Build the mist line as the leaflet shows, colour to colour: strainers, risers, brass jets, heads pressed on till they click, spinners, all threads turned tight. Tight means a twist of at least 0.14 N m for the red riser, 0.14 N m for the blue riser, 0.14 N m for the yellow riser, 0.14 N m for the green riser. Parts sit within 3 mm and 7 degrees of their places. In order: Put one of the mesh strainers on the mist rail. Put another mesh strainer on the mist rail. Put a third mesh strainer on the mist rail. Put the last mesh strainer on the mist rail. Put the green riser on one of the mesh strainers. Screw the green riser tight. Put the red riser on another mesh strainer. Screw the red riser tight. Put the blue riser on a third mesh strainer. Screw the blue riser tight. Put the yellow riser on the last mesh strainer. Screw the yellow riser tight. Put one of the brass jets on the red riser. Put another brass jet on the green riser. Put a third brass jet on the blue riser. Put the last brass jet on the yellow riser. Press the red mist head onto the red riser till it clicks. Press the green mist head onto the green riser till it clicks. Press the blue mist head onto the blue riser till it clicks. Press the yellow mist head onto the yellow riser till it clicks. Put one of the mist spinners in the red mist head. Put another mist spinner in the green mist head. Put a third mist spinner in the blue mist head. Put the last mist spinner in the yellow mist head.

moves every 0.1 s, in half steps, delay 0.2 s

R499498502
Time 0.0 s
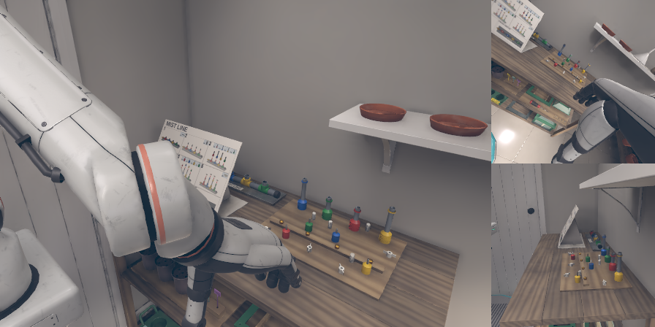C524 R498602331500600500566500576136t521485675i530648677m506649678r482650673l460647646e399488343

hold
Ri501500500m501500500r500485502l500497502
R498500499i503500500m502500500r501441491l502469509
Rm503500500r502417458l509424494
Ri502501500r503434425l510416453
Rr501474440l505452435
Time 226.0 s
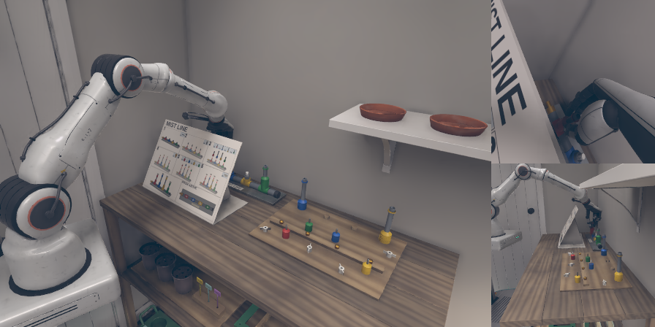C524 R471636559500600500506501600014t522548676i534584678m509583678r486557594l470555585e422535443

R498498498500504500500t500504500i500501500m500499500
R499498496500504500500t500503499i499499500m499498499r500500499l500500499
R499498496500504500500t501508498i499497499m499496498r500500496l500500496
R500498498500506498500t501511496i499494498m499493496l501500496
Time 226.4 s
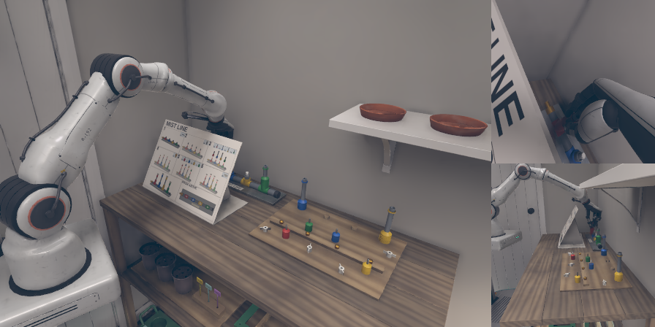C524 R471636559499600499510501599009t521551677i534582678m509579678r486557594l470555585e422534443

Rt501509497i499495498m500495497r500500496l501501496
R498498498502506500500t501509497i499495498m500496498r500500496l501501496
R498498498502522500500i499495499m500496499r500500496
R499498496500536500500r500501496l500501497
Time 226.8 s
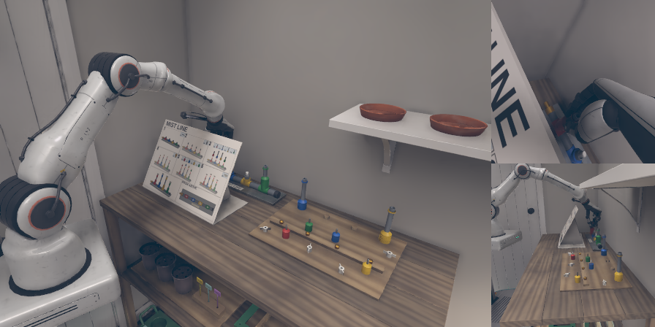C524 R471636559500600500514500599006t521552676i533580678m509577677r486557589l470556580e421533443

R498498498498538500500t502510498r500501496l500501497
R498498498498536500500t502511497i499494498m500495498r500501496l500501497
R498498498500536498500t502513496i499494498m500494498r499501497l500501497
R498500498500536498500t502514495i499493497m500494497r499501497
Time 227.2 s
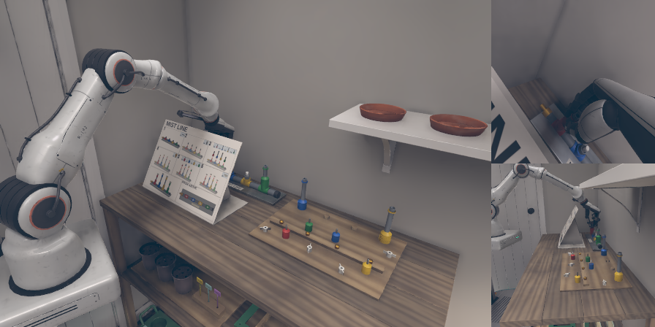C524 R471636559499600500538501593005t521552676i534580678m509577678r486558583l470558576e417531442

R498500498498536498500r499502498l500501498
R498500500498538498500m499494497
R498498500498546500500
R498498500498554500500t503514496r500502499
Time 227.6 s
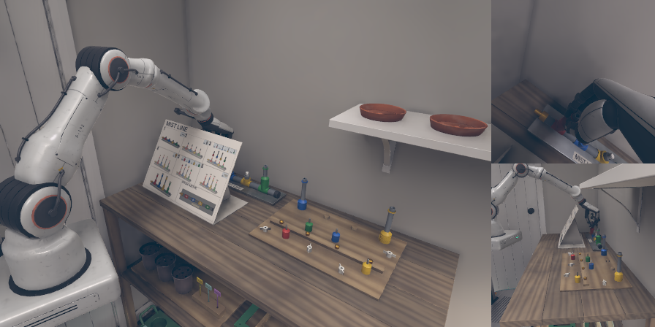C524 R471636559499600500559500581005t521552676i534579677m509577677r486559580l469559573e414530443

R500498500498568498500
R500498500498580498500
R500498500498582498500
R500498500498578498500
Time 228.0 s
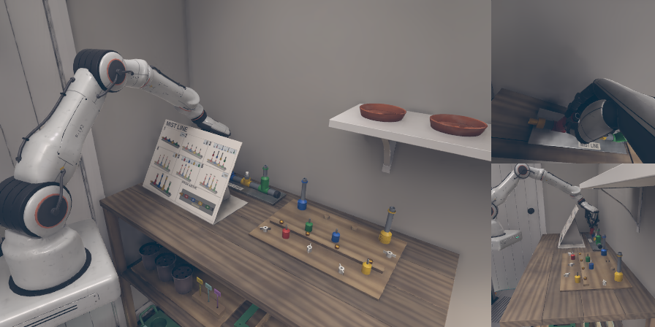C524 R470636559499600501590501543005t520552676i534579677m508577677r486561579l469559572e410535450

R502498500498574498500
R502498500497566497500
R502498500496546499500
R502498498498520500500
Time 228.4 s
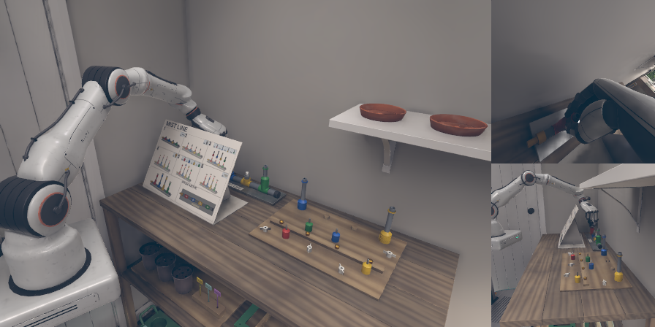C524 R470636559500600501599500487005t520551676i534578677m508577677r486561579l469559572e409550462

Rt505515496i498495499m500495498
hold
R502498498500500500500t505514496
Rt502507498i500497499m500498499
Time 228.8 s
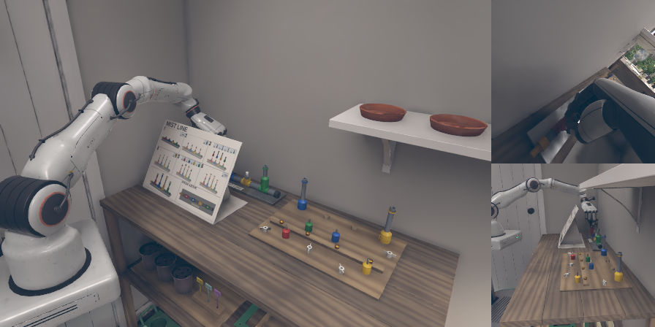C524 R470636559500600500596500473005t520552676i533579678m509577677r486561579l469559572e409555464

R502498498500496500500t500499500i500500499m500500499
R502498498500480500500t500499500i500501500m500501500
R501498496500456500500t500499500i500502500m500502500
R501496496500438500500t500499500i500503500m500503501
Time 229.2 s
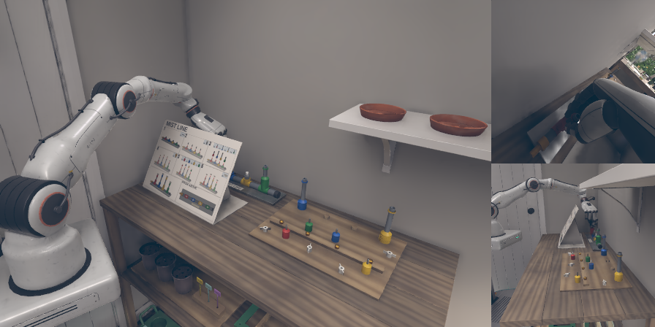C524 R471636559500600500597500476007t520550676i534579677m508577677r486561579l469559572e409555464

R499496496502428500500t500498500i500504500m500505501
R499496496502420500500t501494499i500506500m500509500r500499502l500499502
R499496494502416500500t501495500r500497509l501497508
R499496496504422501500t501498500i500504500r500498506l501498505
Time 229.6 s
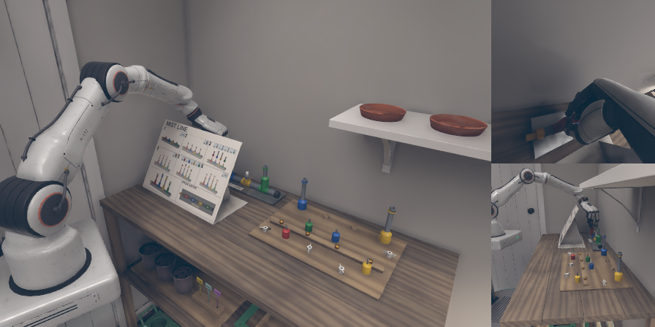C524 R471636559500600499595500531016t520546676i534584677m508583678r486561580l469559573e409537452

R499496496504436501500l502497505
R501496496504448501500r500498505l501498504
R503496495502454500500r500497505
R503496497502460502500r500498504
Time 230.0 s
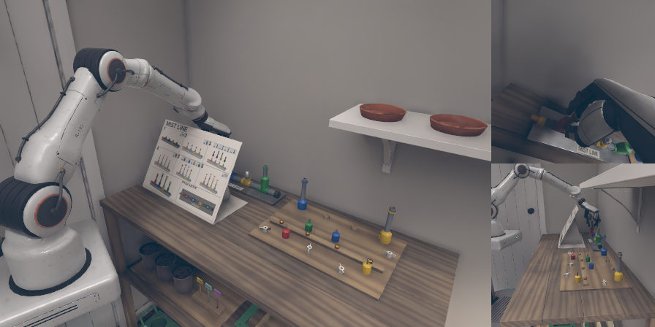C524 R470636559500600499571500571022t521544676i534588677m508588677r486558587l470555579e412531445

R501496496502466502500r500500503l501501502
R501498496502466502500r500501502
R501496496502466502500r500501502l500501502
R501498496502466502500
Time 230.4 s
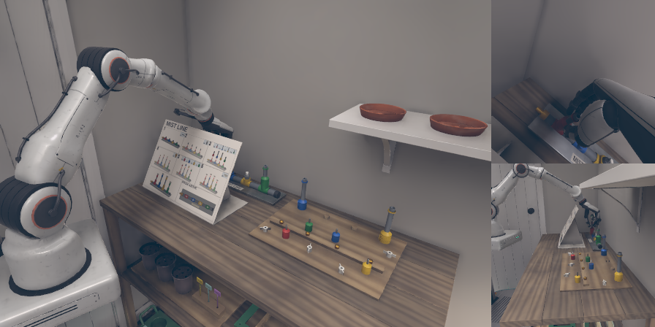C524 R471636559500600499544501590022t521544676i534588677m508588677r486556593l470555583e416531442

R500496498502466500500
R500498498502464502500
R500498498502460502500
R500498498502466502500
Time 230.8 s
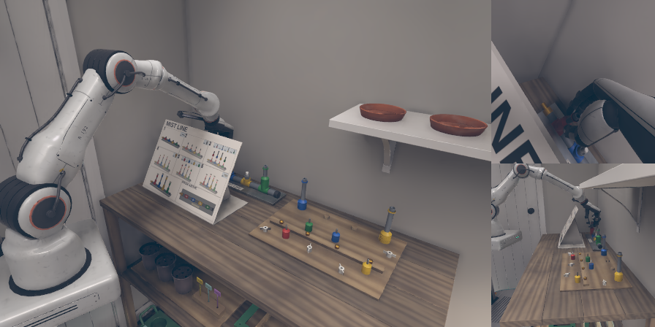C524 R471636559501600499519501598022t521544676i534588677m508588677r486557594l470555585e420533443

R500496498
hold
hold
Rt500505500i500497500m500496500
